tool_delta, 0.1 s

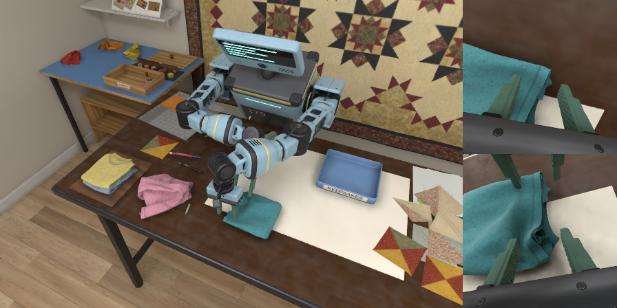R 29 855 726, -21 73 -65, -91 9 40, 54. L -24 858 633, 6 99 -9, -90 10 43, 50. Base. Camera 900, -1 68 74, 100 1 0

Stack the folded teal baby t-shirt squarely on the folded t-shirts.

R495500505501504500500 L500502508500500500500 B500500500
